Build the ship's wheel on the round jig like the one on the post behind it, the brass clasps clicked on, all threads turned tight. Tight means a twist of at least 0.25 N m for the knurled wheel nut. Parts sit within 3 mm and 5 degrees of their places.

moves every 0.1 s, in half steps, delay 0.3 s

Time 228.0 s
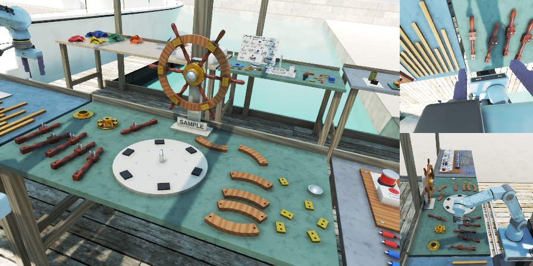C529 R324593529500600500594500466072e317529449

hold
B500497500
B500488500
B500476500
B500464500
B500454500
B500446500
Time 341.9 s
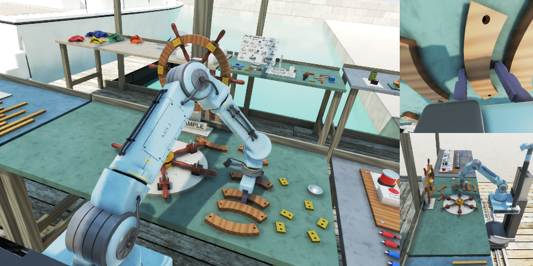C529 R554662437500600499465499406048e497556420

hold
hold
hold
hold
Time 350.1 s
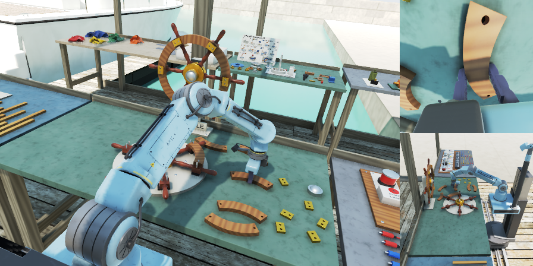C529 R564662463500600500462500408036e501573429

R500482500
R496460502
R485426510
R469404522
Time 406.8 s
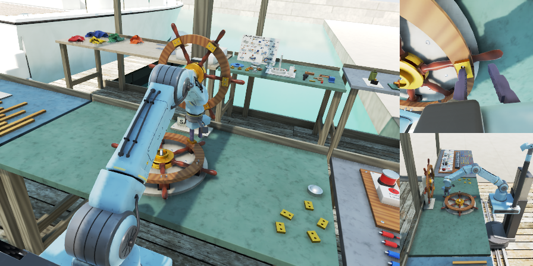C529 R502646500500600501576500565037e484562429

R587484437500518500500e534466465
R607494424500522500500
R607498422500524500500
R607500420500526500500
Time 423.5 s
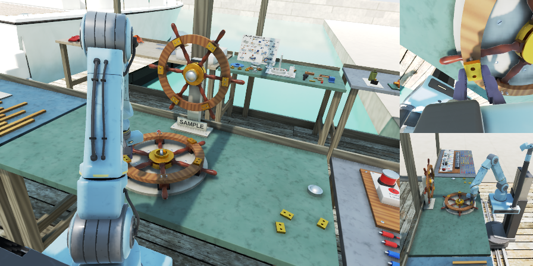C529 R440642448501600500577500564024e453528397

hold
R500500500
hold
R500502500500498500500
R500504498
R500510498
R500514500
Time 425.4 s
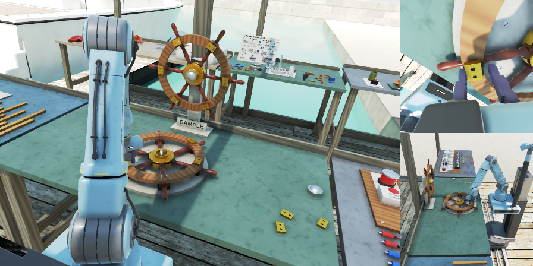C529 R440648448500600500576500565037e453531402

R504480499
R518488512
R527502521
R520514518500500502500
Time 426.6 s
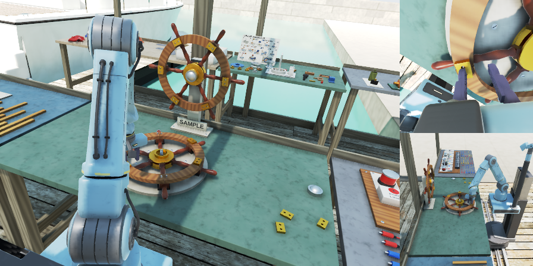C529 R443646450499600501576500565037e455531402

R502506500
R506492497
R519480494502502498500
R558476477502508498500
R598486459500514500500
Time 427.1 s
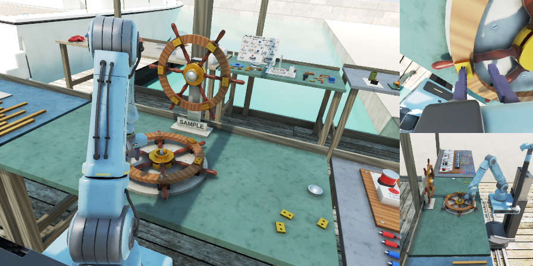C529 R443646450499600500576501565037e456531402

R619494453500518500500
R623498450500520500500
R617498451500522500500
R619500453500522500500
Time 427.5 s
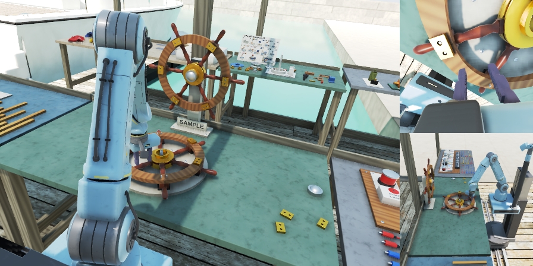C529 R459642444500600500581500559037e461527396

R621500452500522500500
R619500451500524500500
R621500450500524498500
R621502450500524498500
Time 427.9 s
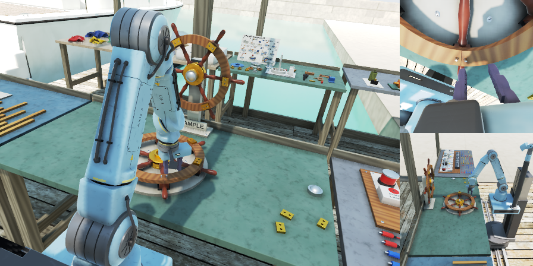C529 R485642434499600501589500545037e472524389

R621502450500524500500
R621500450500524500500
R621500452500524498500e549516492
R621500452500524498500
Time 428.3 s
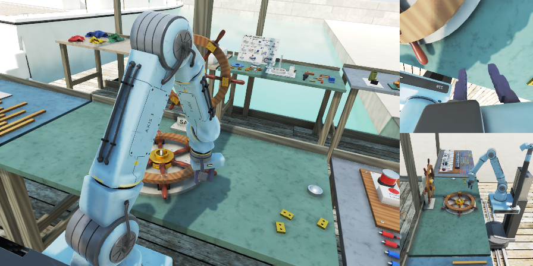C529 R512642423500600501596500528037e484525384

R619500453498524500500
R623502450500522500500
R621512450500520500500
R617524451500520500500
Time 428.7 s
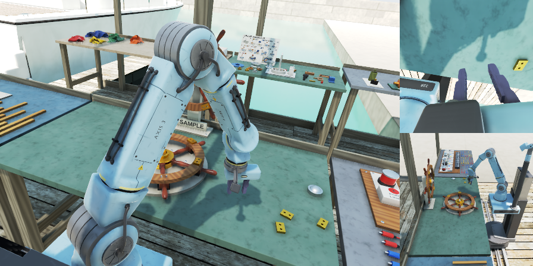C529 R535642415500600501599500512037e495528381

R596548462500518498500
R567564473500514498500
R536560485
R515544494
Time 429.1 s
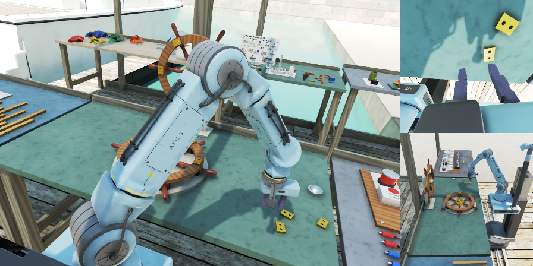C529 R564646403500600500600500494037e511535379

R502526500
R500512502
R498504500
hold
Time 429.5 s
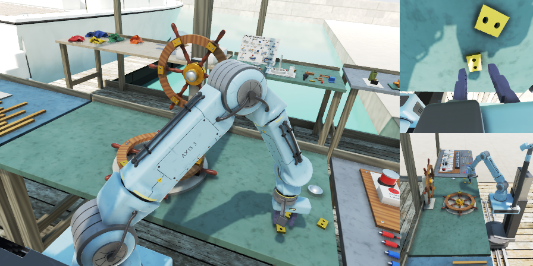C529 R572657400500600500599500490037e522544381

R500500500
hold
R500502500500502500500
R502512500
R502524500500502500500
R502522500
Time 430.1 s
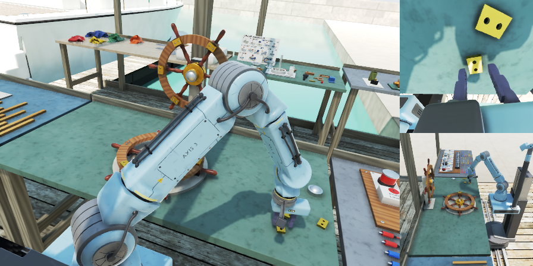C529 R571658400500600500599500490037e522545381

R502512500
R502504500
R500502500
R498500500500500500463
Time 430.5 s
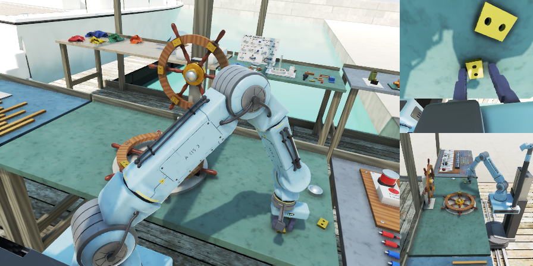C529 R572662400500600500599500488037e524547382

hold
hold
hold
hold
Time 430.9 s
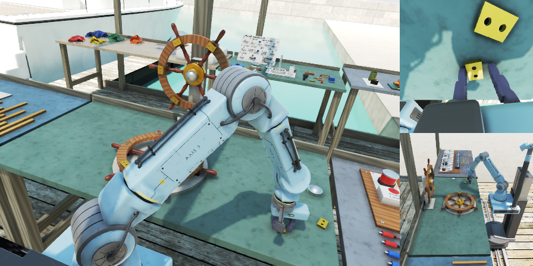C529 R572663400500600500599500488037e525547382

hold
hold
hold
R500482500
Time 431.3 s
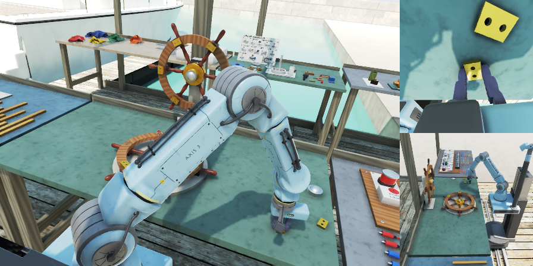C529 R572662400500600500599500488025e525547382

R496458502500502500500
R481422508500512500500
R458400517500522500500
R428410533500532500500
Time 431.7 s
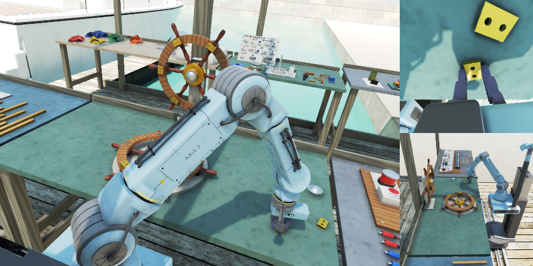C529 R572661400500600500599500488024e524547382

R399438545500540500500
R384470553500546502500
R378490554498548502500
R378500554498550502500
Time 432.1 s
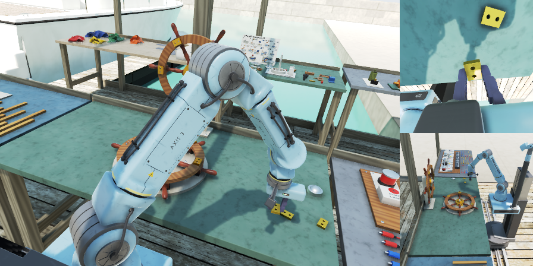C529 R563643404501600501596499473024e509535381

R376502556500552500500
R376500554500552500500
R378500554500550500500
R378500554500550500500
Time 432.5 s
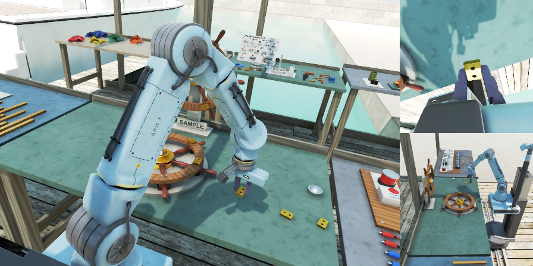C529 R537639415500600500581500441024e491528385

R378500556500550502500
R376502556500546502500e422500522
R382504553500542502500
R395508546500534500500
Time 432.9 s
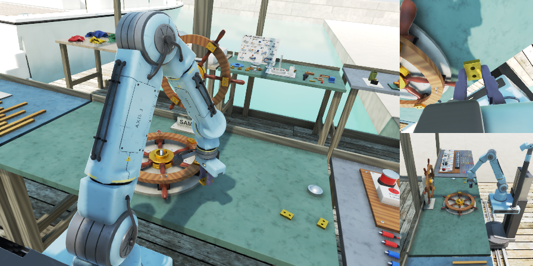C529 R510639427501600500552499415024e473525389

R424512534500524500500
R458518519
R483520508500504502500
R498514502
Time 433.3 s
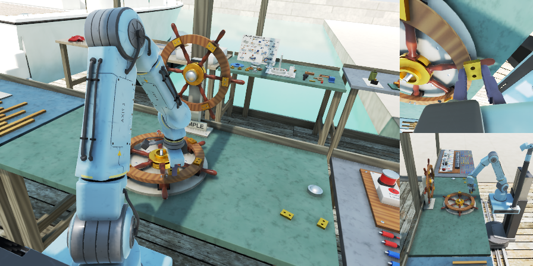C529 R484640437501600500524500403024e458526393

R500506500
R500502500
hold
hold
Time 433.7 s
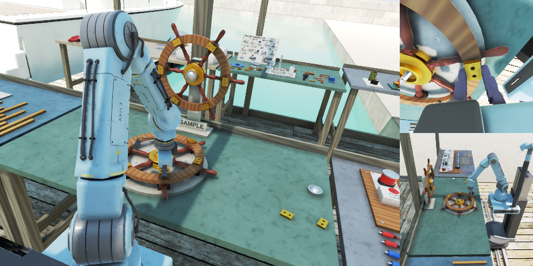C529 R479644440500600500518500402024e455528397

hold
R500502500
R500506500500498498500
R500510498
R500514498
R500514500
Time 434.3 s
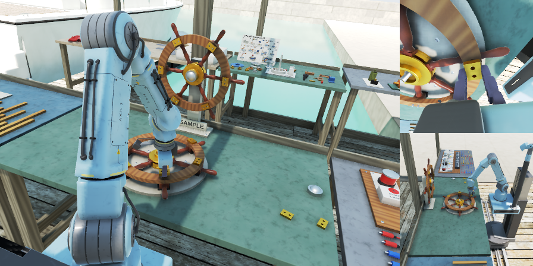C529 R479644440500600500518500402024e455528397

R500512500
R500508500
hold
hold
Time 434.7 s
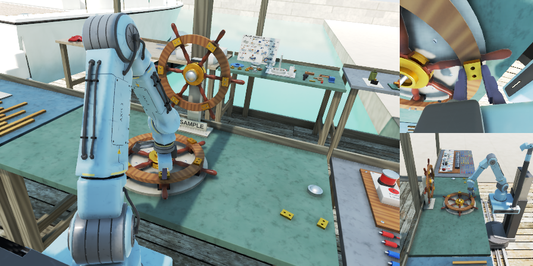C529 R478647440501600500519500402024e455529399

R500502500500500500512
hold
hold
hold
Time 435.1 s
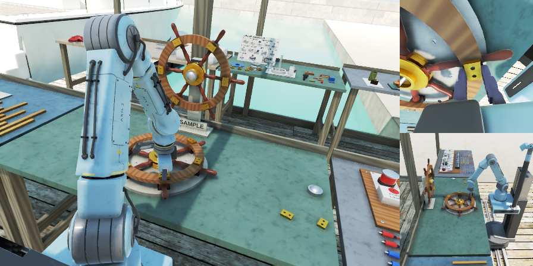C529 R478648440501600500519500402025e455529400

R500498502
R499496504
R499488506
R500480502
R503482490
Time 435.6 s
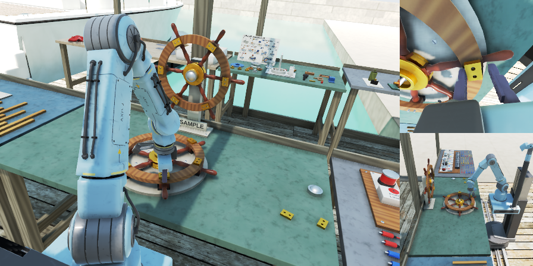C529 R478648440501600500519500402037e455530400

R504494471500502502500
R504506469
R504516481
R501524496
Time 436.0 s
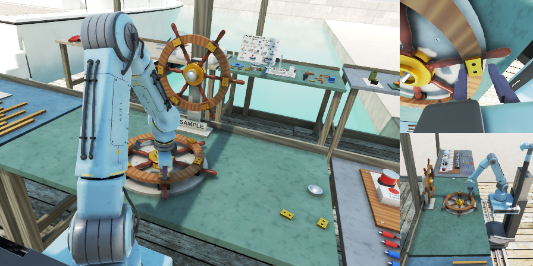C529 R478645440501600500519500402037e455528398

R500530500
R500538500
hold
hold
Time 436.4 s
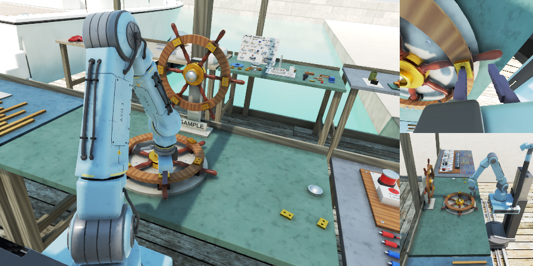C529 R479646436500600501518501402037e457527397

R500520498
R502504498
R506490497
R518480496498498498500
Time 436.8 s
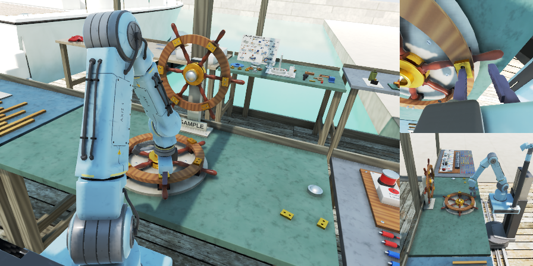C529 R479646436500600502518502402037e457527397

R559478488498492500500
R602486479500488500500
R626494474500484500500
R625498472500482500500
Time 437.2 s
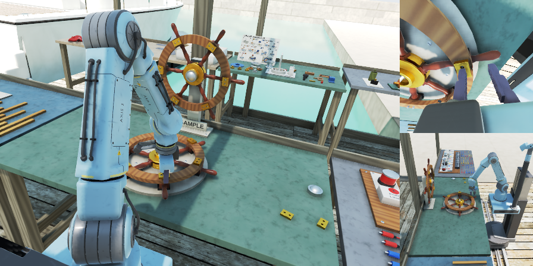C529 R481644435500600500519500402037e457527395

R625500472500480500500
R625500472500480498500
R623500472500480498500
R624500474500480500500
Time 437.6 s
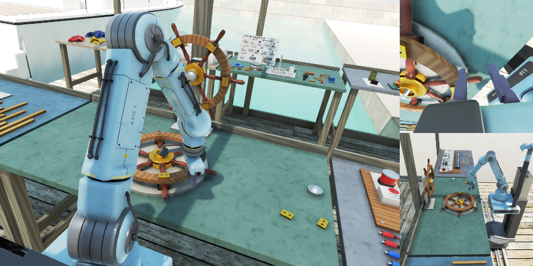C529 R505642430500600500530500405037e471527394

R628500474500478500500
R626502474500478500500
R621500472500478498500
R625500472502478498500
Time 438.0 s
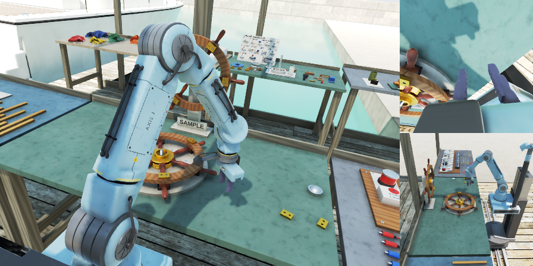C529 R533642425500600500544500410037e487531394

R626500474502478500500
R626502474500480500500
R626502474500480498500
R624502474502480498500
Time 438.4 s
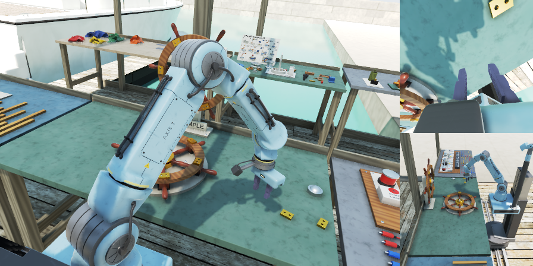C529 R560642419500600500559500419037e505538393

R625508472500482500500
R618522475500484500500
R591548482500488500500
R559566488502492500500
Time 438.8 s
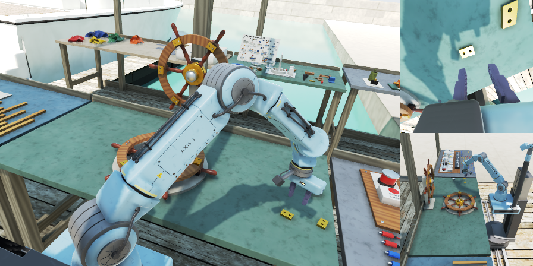C529 R588642414500600500571500429037e523549389

R528562496
R508546501500500498500e509528511
R498526502
R498512502
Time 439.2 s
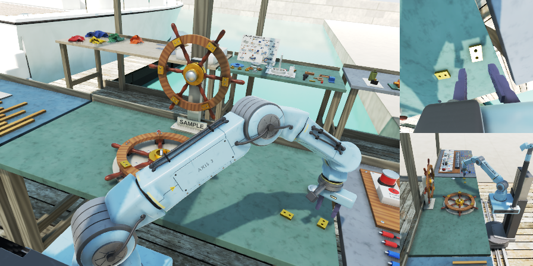C529 R607649409499600500577500436037e538566387

hold
hold
hold
R502512500
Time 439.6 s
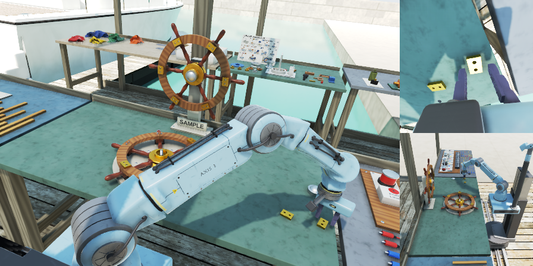C529 R609658409500600500577500436037e540571388

R504524499
R504524499
R502512500
R500504500
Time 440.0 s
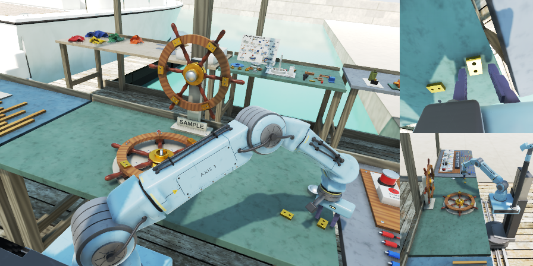C529 R610660409500600500577500436037e540571388

hold
hold
R500500500500500500463
hold
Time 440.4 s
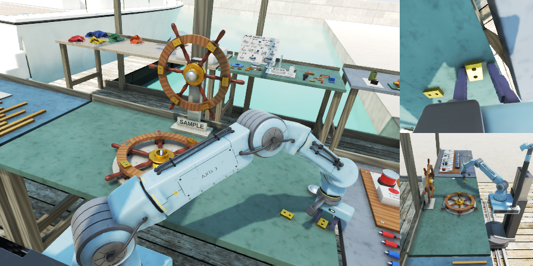C529 R610662409500600500577500436037e541573388

hold
hold
hold
hold
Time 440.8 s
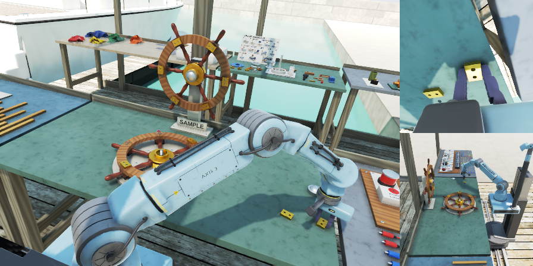C529 R610662409500600500577500436025e541573388

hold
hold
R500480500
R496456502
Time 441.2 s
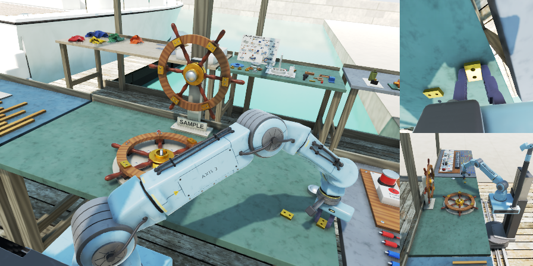C529 R610662409500600500577500436024e541573388

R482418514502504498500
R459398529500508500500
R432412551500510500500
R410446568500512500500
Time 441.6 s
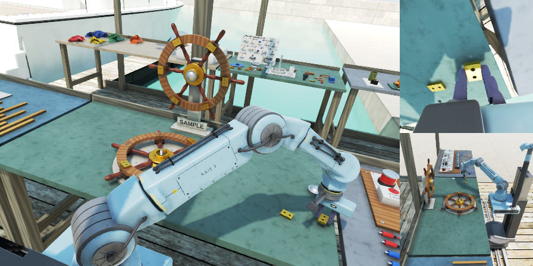C529 R609656410500600500577500436024e540571388

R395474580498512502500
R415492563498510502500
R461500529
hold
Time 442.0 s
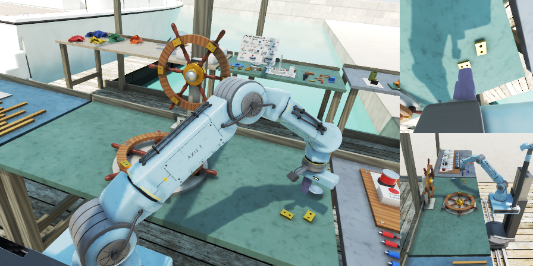C529 R593640422501600501571500430000e526555392

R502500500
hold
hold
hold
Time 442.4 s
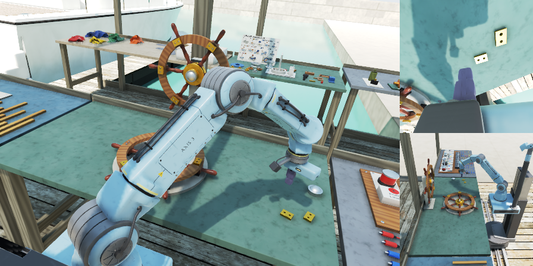C529 R585639427501600500569500427000e519551396

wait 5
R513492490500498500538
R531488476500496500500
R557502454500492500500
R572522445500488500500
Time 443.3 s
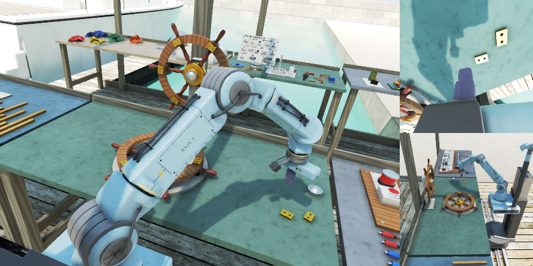C529 R585639428500600500569500428000e519551396

R559552454500488500500
R535574471500490500500
R515568490500494500500
R505544495
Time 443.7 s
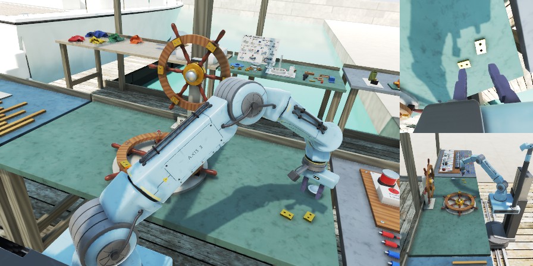C529 R598641418500600500574500432038e527556392

R500522500
R498512500
hold
hold
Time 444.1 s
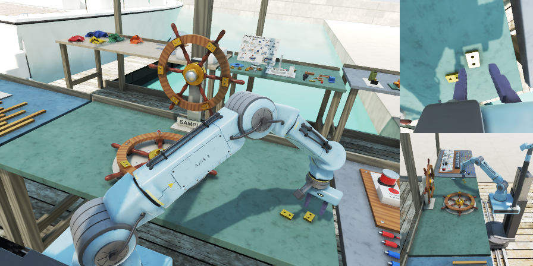C529 R601654415500600500576500435038e533563391

hold
hold
R500512500
R500524500
R500534500
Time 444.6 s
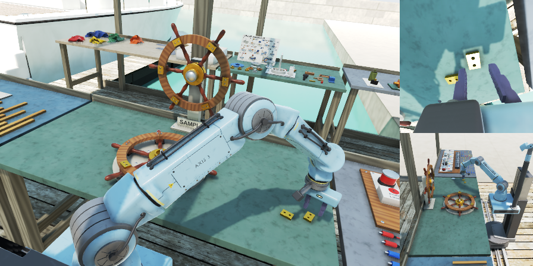C529 R601655416500600500576500435038e534564391

R502534500
R502526498
R502512498
hold
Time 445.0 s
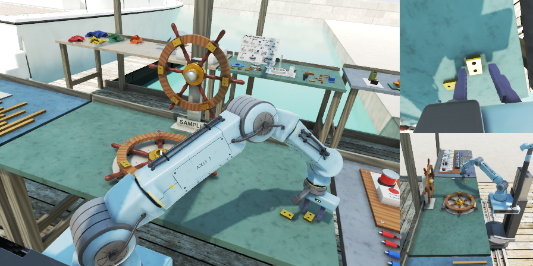C529 R601660416500600500576500435038e535566392

hold
R500500500500500500462
hold
hold
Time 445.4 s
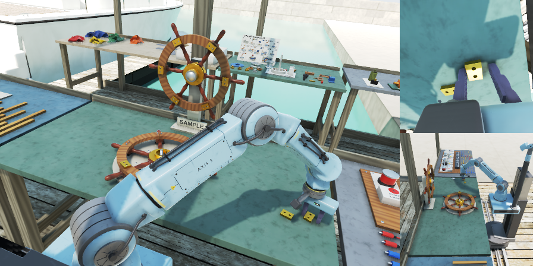C529 R601663415500600500576500435038e536568392

hold
hold
hold
hold
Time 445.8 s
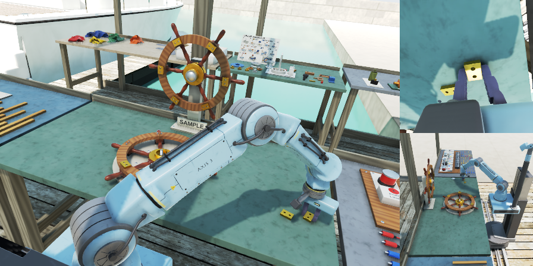C529 R601663415500600500576500435025e536568392

hold
R498482502
R497458504
R483422512500504500500
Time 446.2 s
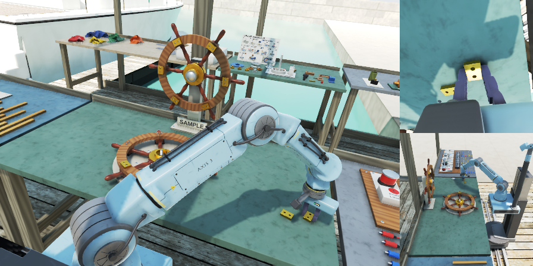C529 R601663415500600500576500435024e536568392

R465400525500508500500
R438410548500510500500
R416438565500512500500
R401470575500512500500
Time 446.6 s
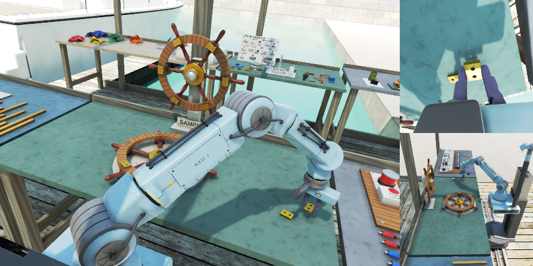C529 R599651417500600500575500434024e533563392

R397488578500514500500
R397498580498514502500
R395500580498516502500
R393500580500516500500
